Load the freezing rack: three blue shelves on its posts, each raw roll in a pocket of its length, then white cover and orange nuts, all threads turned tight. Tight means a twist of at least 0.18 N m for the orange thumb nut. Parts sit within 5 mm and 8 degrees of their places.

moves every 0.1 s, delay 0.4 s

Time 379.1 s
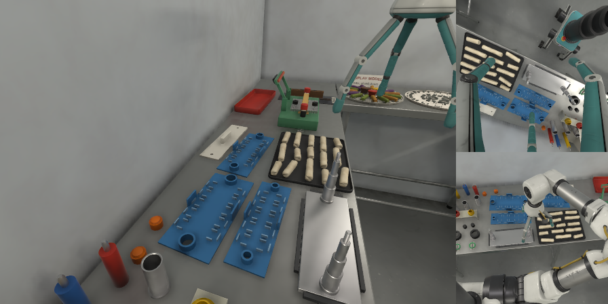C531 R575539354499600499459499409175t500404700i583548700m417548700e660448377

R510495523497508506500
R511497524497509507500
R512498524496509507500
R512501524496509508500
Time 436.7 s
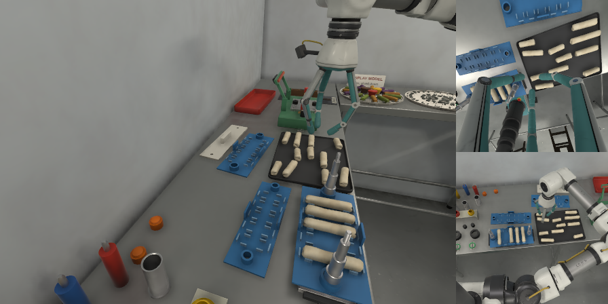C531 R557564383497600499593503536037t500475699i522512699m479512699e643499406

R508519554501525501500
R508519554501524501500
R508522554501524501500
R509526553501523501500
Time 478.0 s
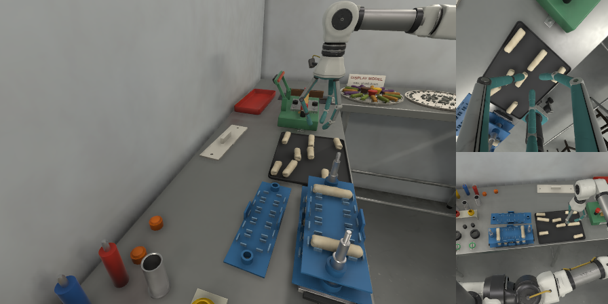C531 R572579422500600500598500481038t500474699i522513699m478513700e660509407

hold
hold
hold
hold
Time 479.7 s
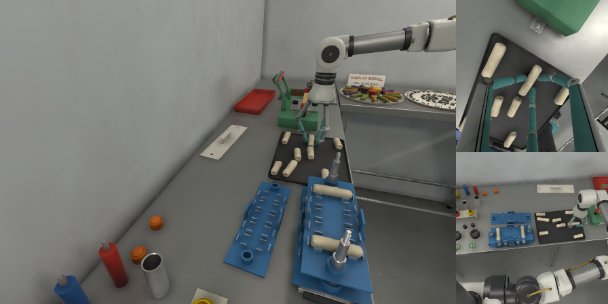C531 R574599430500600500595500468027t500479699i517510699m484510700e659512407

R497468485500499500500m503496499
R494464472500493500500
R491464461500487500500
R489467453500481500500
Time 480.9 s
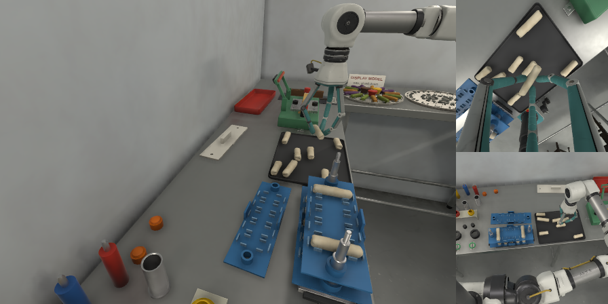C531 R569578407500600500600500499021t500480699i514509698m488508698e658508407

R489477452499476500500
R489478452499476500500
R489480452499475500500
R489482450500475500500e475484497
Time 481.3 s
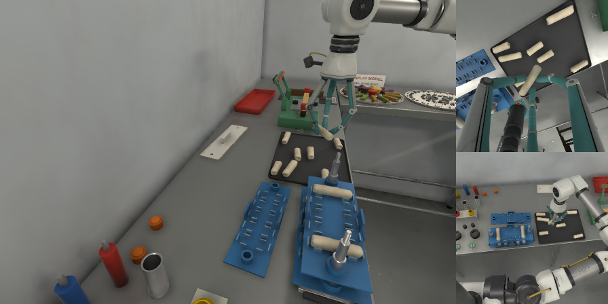C531 R565571392500600501596500527021t500480699i513509698m488508698e653505407

R488485449500475500500
R488488449500476500500
R488492449499476500500
R489500449499476500500
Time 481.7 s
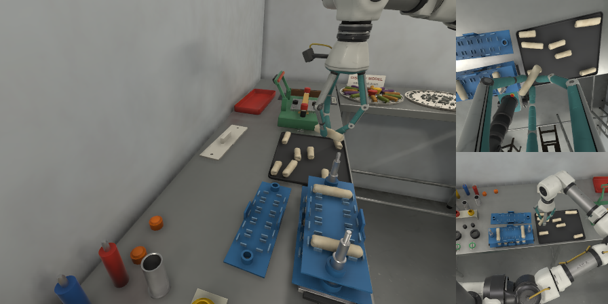C531 R562563376500600500585500553021t500480699i513509698m488508698e645498406

R489509450499476500500e467493493
R490522455500476500500
R492533462500477500500
R494543473500482500500
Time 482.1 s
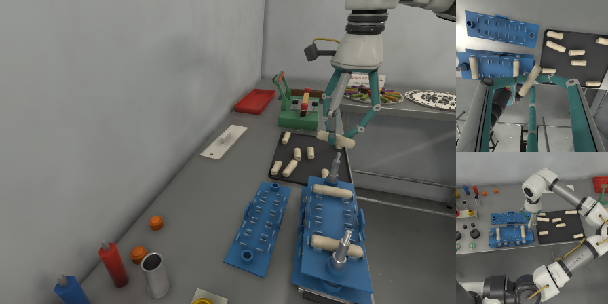C531 R558559359500600501566499575021t500480699i513509698m488508698e634492404

R497547483499487500500
R499540491
R500529496e499512503
R501515498
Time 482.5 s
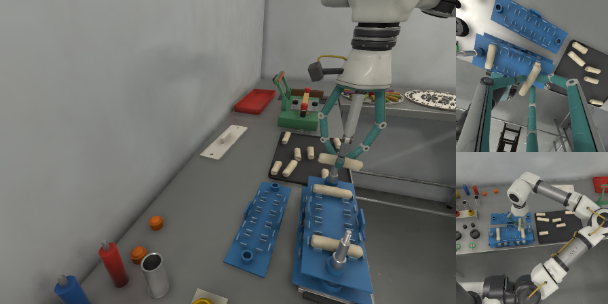C531 R554567343500600501540499592021t500480699i513509698m488508698e619492401

hold
hold
hold
R500502499
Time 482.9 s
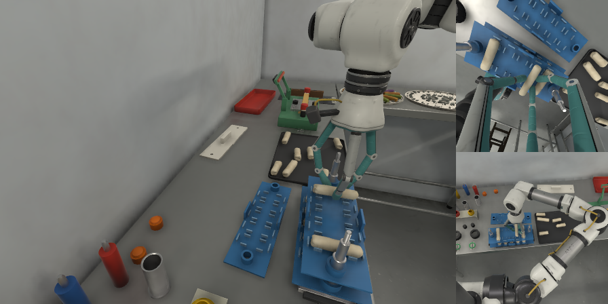C531 R554579340501600500533500595021t500480699i513509698m488508698e616496401

R500506499
R500509499
R501510499
R501508499t500501500i501500500m500499500
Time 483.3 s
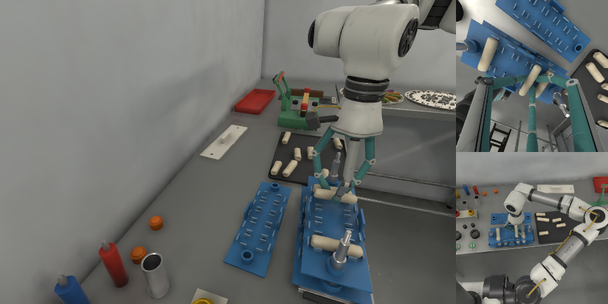C531 R554581340500600500533500595021t500480699i513509698m488508698e616496401

R501505499t500497501i505502501m494502501
Rt500495501i508504501m491504501
R500499499t500495500m491504501
R500493498i507503501m492504501
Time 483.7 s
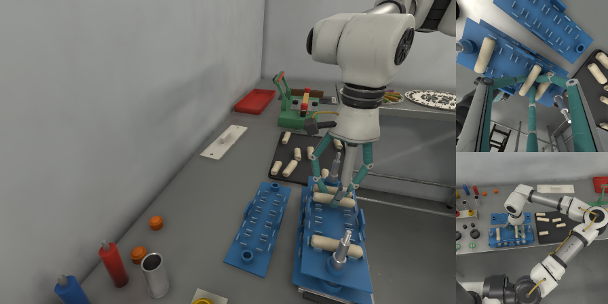C531 R554584340500600500533500595021t500480699i513509698m488508698e616497401

R500486499t500499500i505502501m494502501
R501470500500501501500
R501457503500503501500i500499500m501500500
R501448511500509501500i499499500e521483502
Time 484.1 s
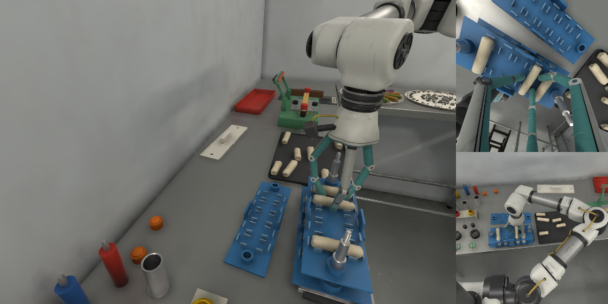C531 R554585340500600500533500595035t500475699i520512699m480512699e616498402

R501448521500516501500e525484502
R502456532499521502500i499500500
R502466540499523502500
R503479546499524502500
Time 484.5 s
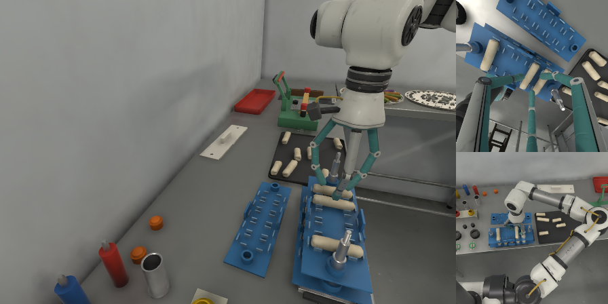C531 R554573342499600500536501593039t500474700i523513700m477513700e619494402

R502487550500525502500
R502495551500525502500
R502499551500525502500e530511505
R502504551499524502500e528511504
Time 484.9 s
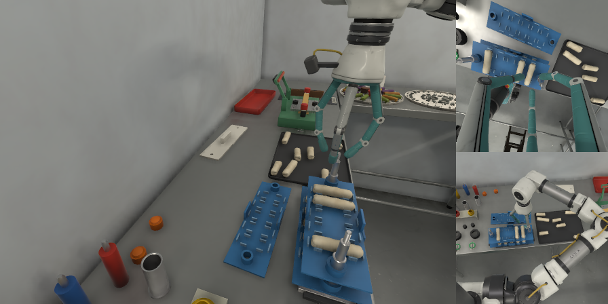C531 R554562352497600499555503583039t500474700i522513700m478513700e627492403

R502507551500525503500
R502509551500525503500
R502511550500525503500
R501512549500524502500
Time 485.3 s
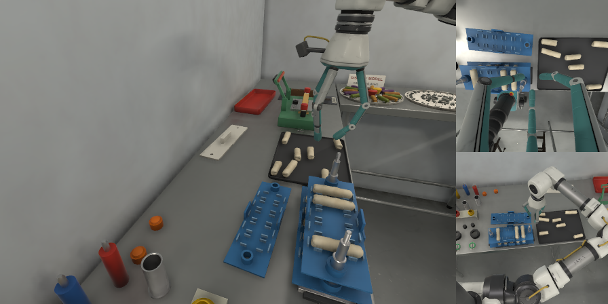C531 R554560369495600499577505564039t500474700i522513700m478513700e638495405

R501514549500524502500
R502514549500525502500
R502515548500525503500
R502515548499525503500
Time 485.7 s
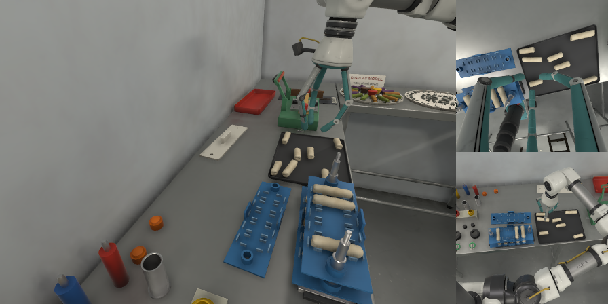C531 R554564389491600500593508536039t500474700i522513700m478513700e647500407

R502516548500524503500e508507500
R502517548500525503500e505505499
R502518548500525503500
R502520548500525503500
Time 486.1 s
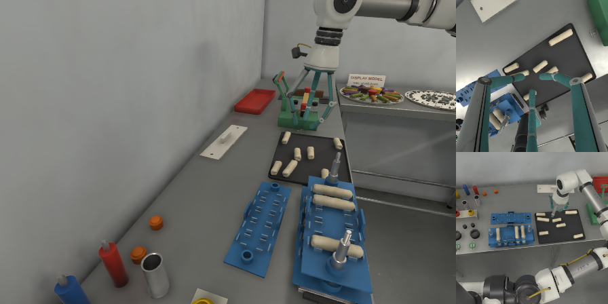C531 R553569404489599501599511512039t500474700i522513700m478513700e650503407

R502523547499523502500
R502529544500519502500
R501532538500514501500
R501530525501508501500
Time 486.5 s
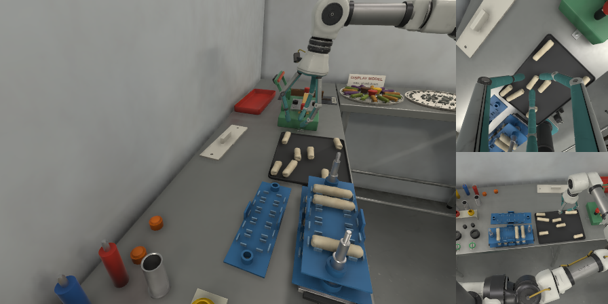C531 R553575420487599503598514483039t500474700i522513700m478513700e652505407

R501523512
R501513503
hold
hold
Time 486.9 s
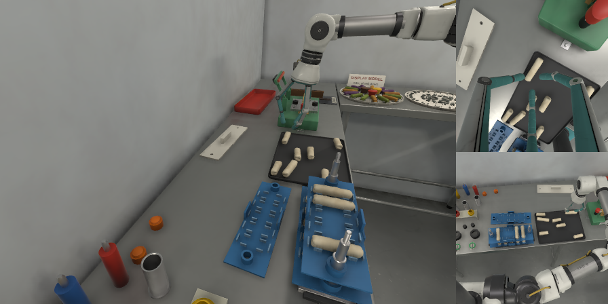C531 R553585435486599505592515463039t500474700i522513700m478513700e650508408

R500499498
hold
hold
R500502498
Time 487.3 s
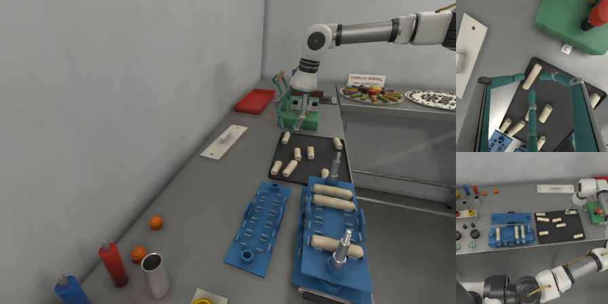C531 R553590438486599506591515461039t500474700i522513700m478513700e650509408

R500507498
R501515498
R501520498
R501520499
R500515499
R500508499
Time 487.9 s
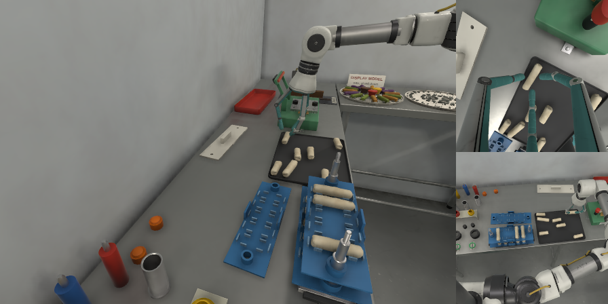C531 R553592437486599506591515462039t500474700i522513700m478513700e649510408

hold
hold
Rt500503500i497498500m503498500
Rt500505500i495497500m504497500
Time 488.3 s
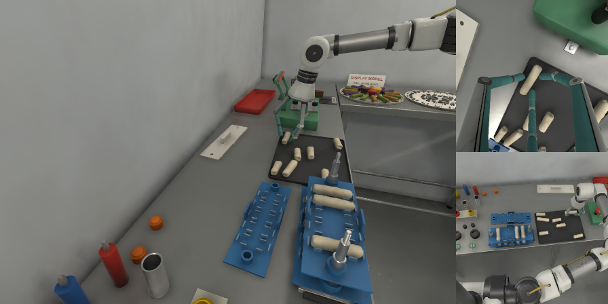C531 R553598437486599506591515461039t500474700i522513700m478513700e649511408

Rt500505500m504497500
Rt500505500i495497500m505497500
Rt500503499i496498499m504498499
Rt500505498i494496498m506496498
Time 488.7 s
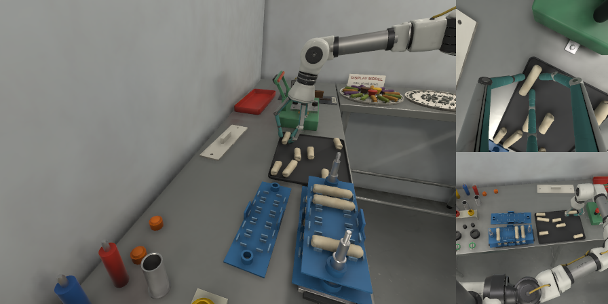C531 R553599437486599506591515461035t500476700i521512700m480512700e649512408

R500497498i496496498m504496498
R500492498t500506499i494496498m506496498
R500484497e498493500
R500472493500499500500e502490499
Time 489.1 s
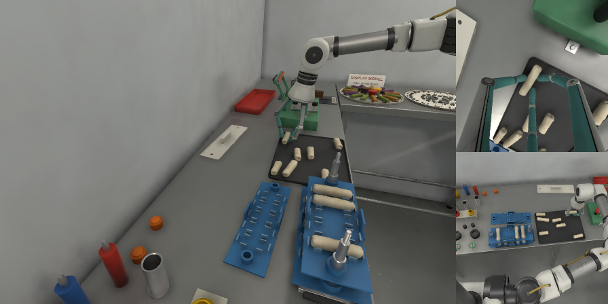C531 R553599437486599506591515461026t500480700i516510700m484510700e649512408

R500463485500497500500e504490499
R500460469500492500500
R500463455500486500500
R499469446500480499500
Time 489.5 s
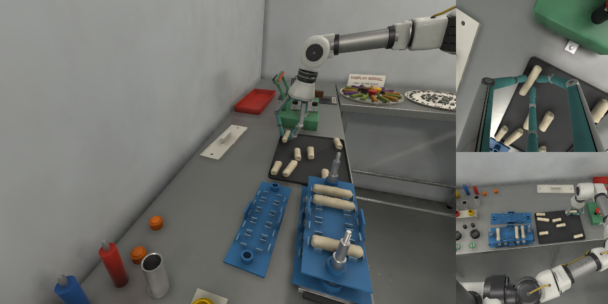C531 R553596437486599506591516461021t500481699i513509699m487509699e649511408

R498473444500477499500
R498475445500475499500
R498476446499475500500
R498475446499474500500
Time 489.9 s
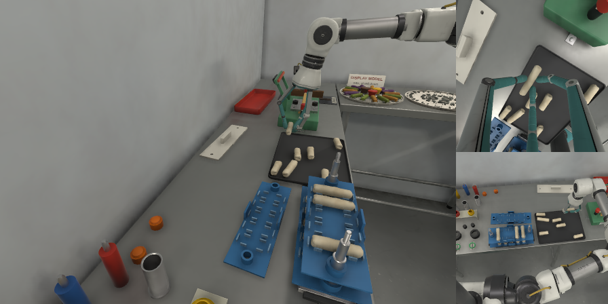C531 R553584427485599505594516471020t500481699i512509699m487509698e652508408

R498476446499475500500e497493499
R498476446500475500500e494492499
R498477446500475500500e492490499
R498478446500474500500e489490499
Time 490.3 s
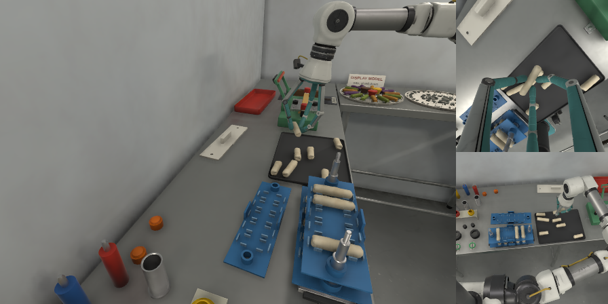C531 R553576409485599501599515499020t500481699i512509698m487509698e653507407

R498478446499474499500
R498479445499475500500
R498480444499475500500
R498483444500475500500
